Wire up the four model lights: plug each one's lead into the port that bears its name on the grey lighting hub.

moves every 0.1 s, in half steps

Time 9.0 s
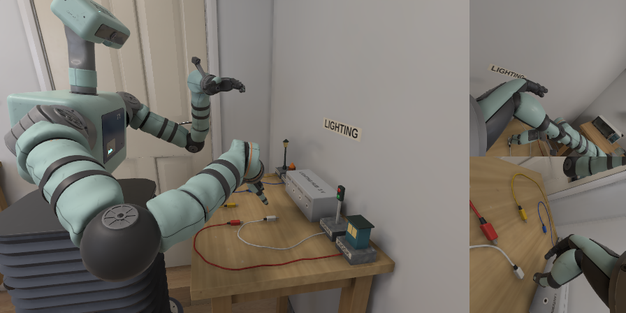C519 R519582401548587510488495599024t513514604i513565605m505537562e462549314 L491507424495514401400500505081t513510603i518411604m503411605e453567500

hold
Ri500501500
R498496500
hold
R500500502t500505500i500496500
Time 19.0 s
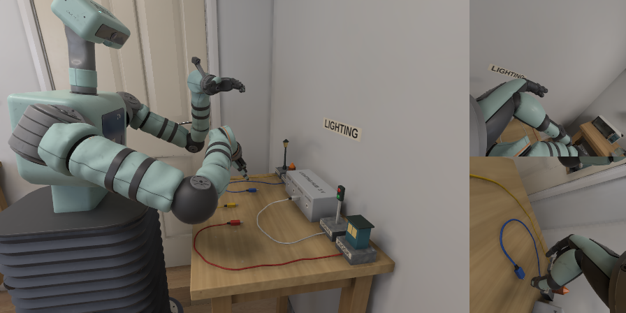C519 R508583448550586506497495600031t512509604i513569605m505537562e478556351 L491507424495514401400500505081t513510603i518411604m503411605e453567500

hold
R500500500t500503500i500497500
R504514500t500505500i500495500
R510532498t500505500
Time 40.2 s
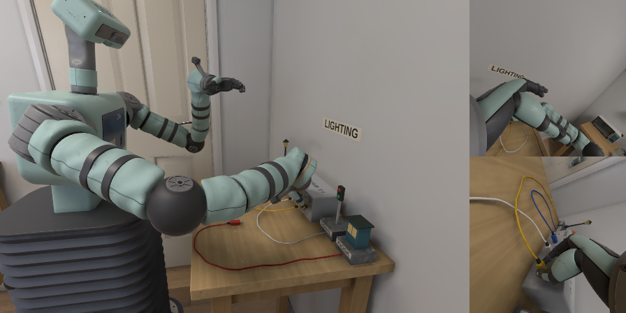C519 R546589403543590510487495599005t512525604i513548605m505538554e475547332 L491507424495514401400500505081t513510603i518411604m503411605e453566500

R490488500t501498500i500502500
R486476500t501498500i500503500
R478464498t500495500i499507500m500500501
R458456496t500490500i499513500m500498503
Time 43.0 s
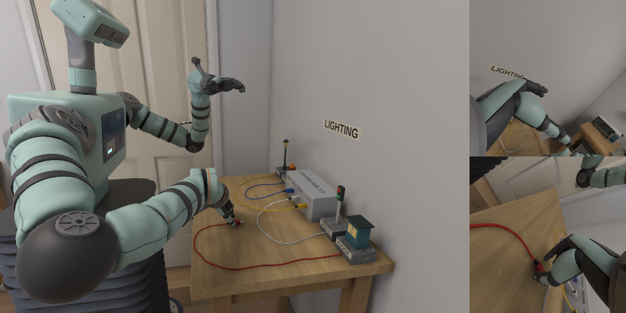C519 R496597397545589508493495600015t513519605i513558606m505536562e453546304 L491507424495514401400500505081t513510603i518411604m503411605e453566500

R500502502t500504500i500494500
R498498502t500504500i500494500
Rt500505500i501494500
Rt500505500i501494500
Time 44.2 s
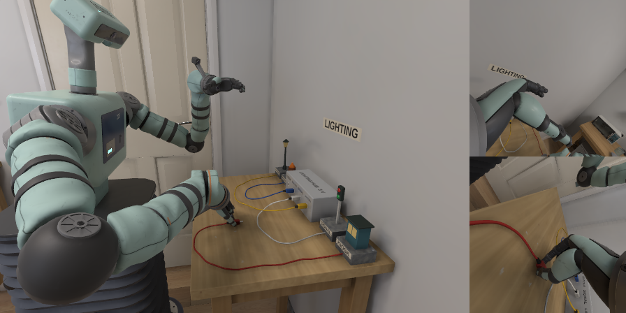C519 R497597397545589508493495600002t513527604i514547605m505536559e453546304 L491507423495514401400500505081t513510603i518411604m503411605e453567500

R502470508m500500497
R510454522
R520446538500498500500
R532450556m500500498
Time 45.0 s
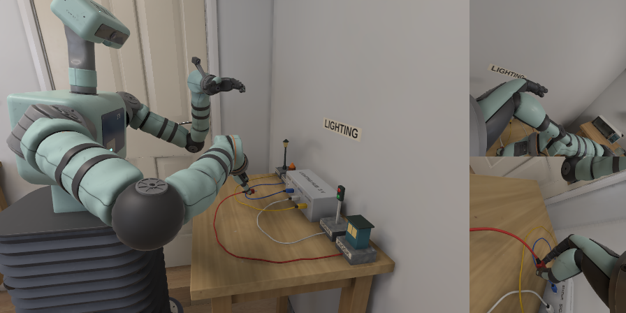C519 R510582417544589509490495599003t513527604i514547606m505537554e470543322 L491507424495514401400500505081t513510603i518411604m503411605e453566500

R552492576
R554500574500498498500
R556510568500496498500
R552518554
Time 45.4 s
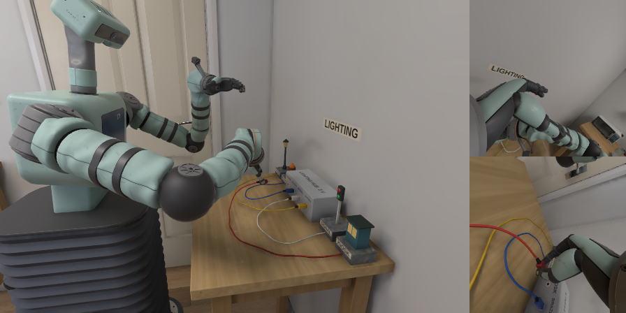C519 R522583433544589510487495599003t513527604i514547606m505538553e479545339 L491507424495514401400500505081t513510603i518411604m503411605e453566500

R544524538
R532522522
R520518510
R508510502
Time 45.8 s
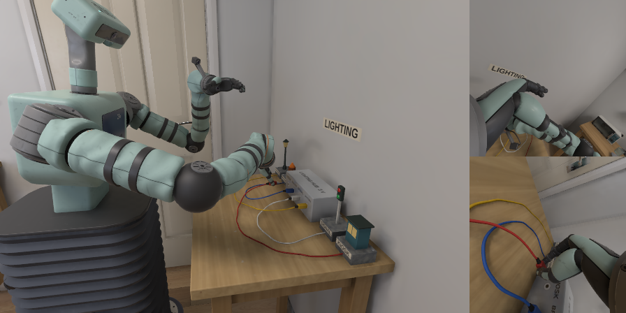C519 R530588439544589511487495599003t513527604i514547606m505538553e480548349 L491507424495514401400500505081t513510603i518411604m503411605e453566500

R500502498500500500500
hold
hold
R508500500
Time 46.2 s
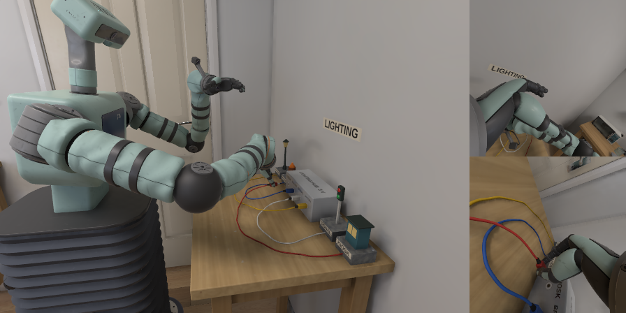C519 R531588439544589511487495599003t513527604i514547606m505538553e480548349 L491507424495514401400500505081t513510603i518411604m503411605e453566500

R518502500
R522502502
R522500502
R520498502
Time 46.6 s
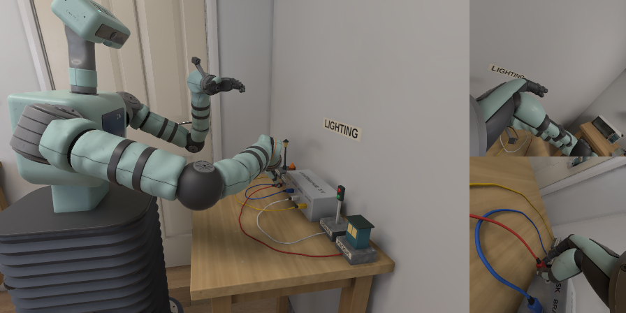C519 R536589440544589511486495599003t513527604i514547606m505538553e481548352 L491507424495514401400500505081t513510603i518411604m503411605e453566500

R516496502500500500500
R512496502
R510496502
R508496502
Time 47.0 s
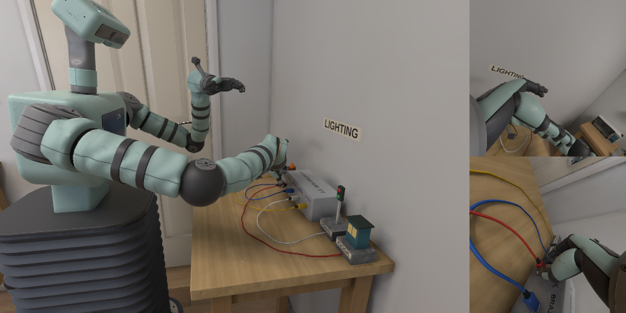C519 R539590440543589511486495599003t513527604i514547606m505538553e481548355 L491507424495514401400500505081t513510603i518411604m503411605e453566500

R506496500
hold
hold
R502500498
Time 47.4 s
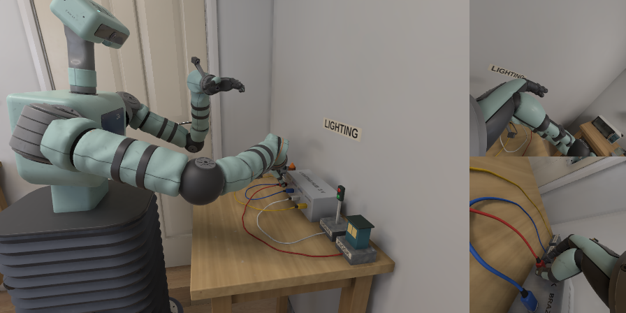C519 R540589440543589511486495599003t514527605i514547606m505538553e481548356 L491507424495514401400500505081t513510603i518411604m503411605e453567500

hold
hold
R502498498t500515495i502486494
R504498498t501525490i504476488m500500501
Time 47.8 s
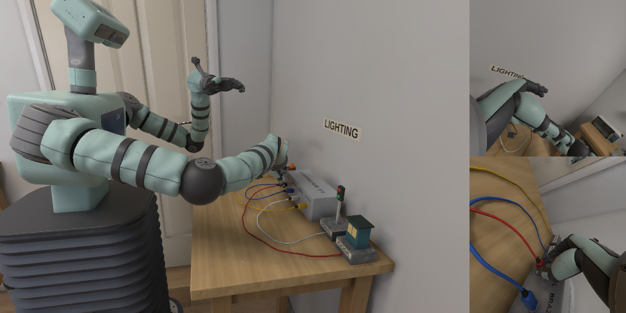C519 R540589440543589511486495599003t514527604i514547605m505538553e481548356 L491507424495514401400500505081t513510603i518411604m503411605e453567500

R506498496t503534483i507468480
R508500496t503534482i507468480m501500500
R512502496m500500499
R514502494
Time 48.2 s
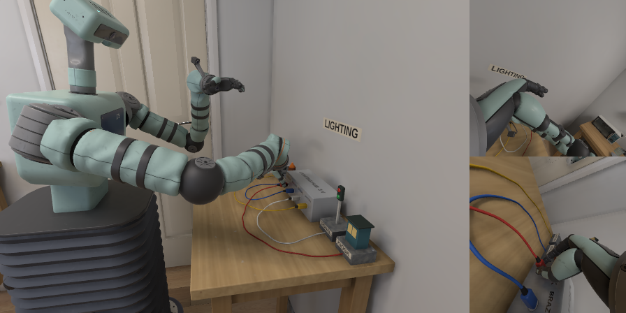C519 R541589440543589511486495599001t514528604i514547605m506538554e481548356 L491507424495514401400500505081t513510603i518411604m503411605e453567500

R514500494t503532483i507467479
R512500494
R512502494
hold
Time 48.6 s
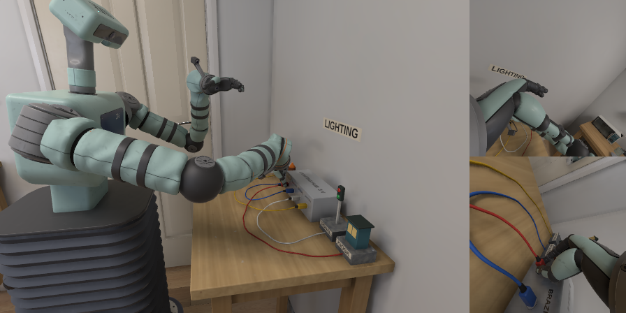C519 R542589440543589511486495599001t515529604i514547606m505538553e481548357 L491507424495514401400500505081t513510603i518411604m503411605e453567500

hold
R506500494t500529486i506469482
R502500494t500522490i504475487
R498500496t500517494i503480492
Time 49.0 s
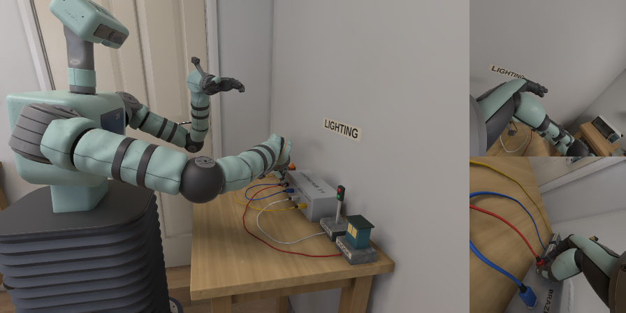C519 R541589440543589511486495599001t515529604i514548606m505538553e481548357 L491507424495514401400500505081t513510603i518411604m503411605e453567500

R494498496t500513496i502484494
R492498498t500510497i502486495
R492498498t501508498i502488496
Rt501508498i502489497
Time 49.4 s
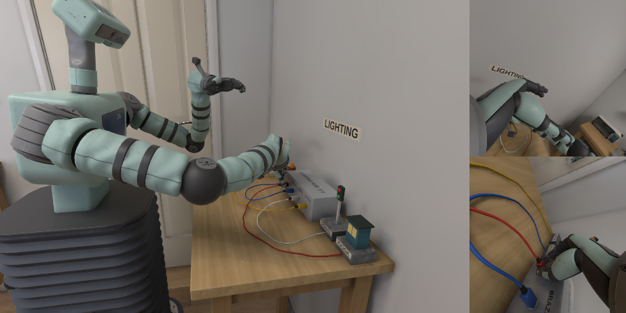C519 R541589440544589511486495599003t513528604i514548606m505538553e481548356 L492507424495514401400500505081t513510603i518411604m503411605e453567500

Rt502507498i501491497
Rt502506498m500500501
Ri501492497
Rt501504499i500494498
R494498498t500502500i500498500
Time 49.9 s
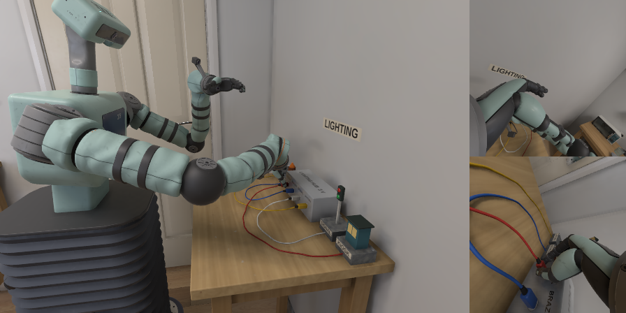C519 R541589440544589511486495599004t513527605i513548606m505538554e481548356 L491507424495514401400500505081t513510603i518411604m503411605e453566500

R492496498t500499500i500501500m500500499
R490494498
R490488498t500498500i500502500
R490476496t500498500i500502500
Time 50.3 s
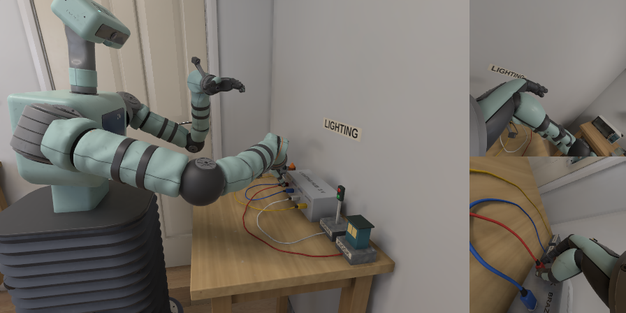C519 R539588440544589511486495599006t513525605i513551607m505538553e481548355 L491507424495514401400500505081t513510603i518411604m503411605e453566500

R488464490t501495500i500507499m500500501
R478452478t500490500i499512499m500500503
R470444466t500486500i499515499m500499504
R462444450498498500500t500483500i500517500m500499506e494466440
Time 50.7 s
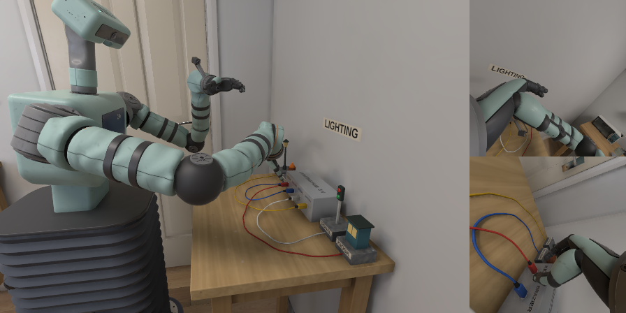C519 R534578434544589510486495599023t513514605i513563606m505537556e481543347 L491507424495514401400500505081t513510603i518411604m503411605e453566500

R456446438498496498500t500483500i500516500m500499506e488466428
R454452430498496498500t500489500m500500505
R454458424498496498500t500496499
R456462422498496498500
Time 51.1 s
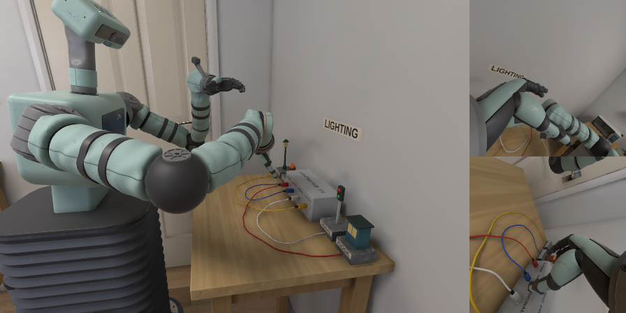C519 R525568418546588511484497599042t513502605i513576606m505537562e477536330 L491507424495514401400500505081t513510603i518411604m503411605e453567500

R454468422498496500500
R454470422498494498500
R454474420498494498500
R454476418498496498500
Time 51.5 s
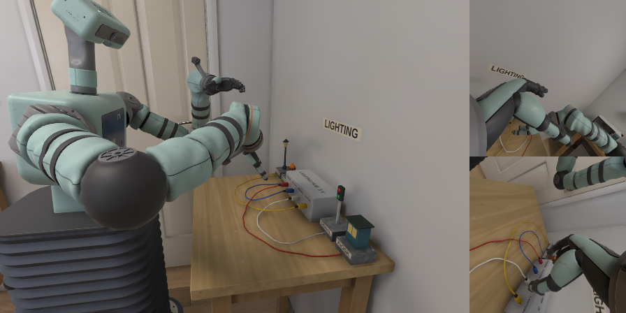C519 R515562401547587511480498598041t513503604i513577606m505537562e466531313 L491507424495514401400500505081t513510603i518411604m503411605e453567500

R454476420498496498500
R458480430498496500500
R466484440498496500500
R476488456
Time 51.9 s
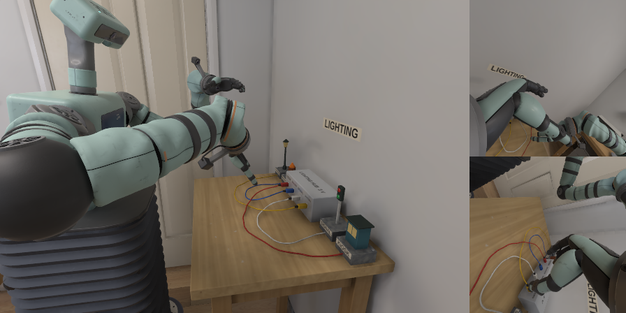C519 R507559386548587512478499597041t513503604i513577606m505537562e452524300 L491507423495514401400500505081t513510603i518411604m503411605e453567500

R484492472
R492494488
R496496498
hold
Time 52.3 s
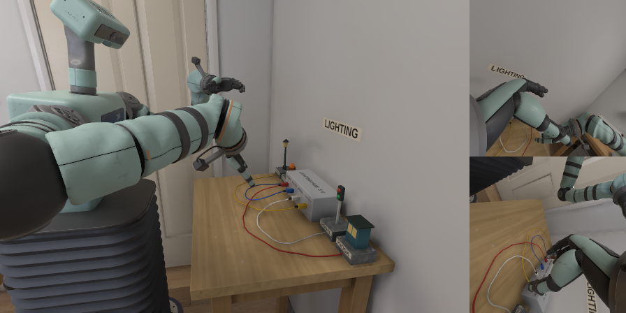C519 R506558383548587512478499597041t513503604i513577606m505537562e448522298 L491507423495514401400500505081t513510603i518411604m503411605e453567500

hold
hold
hold
hold
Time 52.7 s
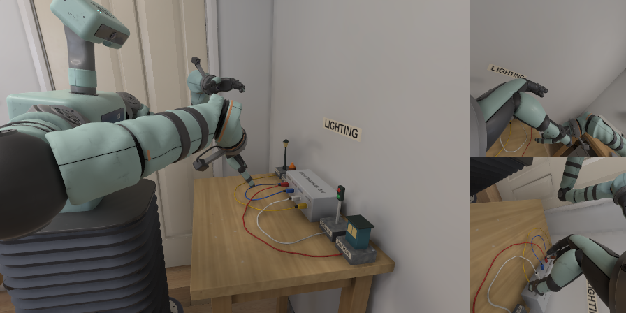C519 R505558383548587511478500597041t513503604i513577606m505537562e448522298 L491507423495514401400500505081t513510603i518411604m503411605e453567500

hold
hold
hold
hold
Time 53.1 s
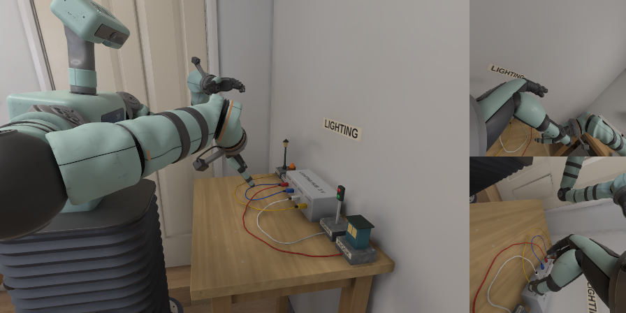C519 R505558383548587511478500597041t513503604i513577606m505537562e448522298 L491507423495514401400500505081t513510603i518411604m503411605e453567500

done
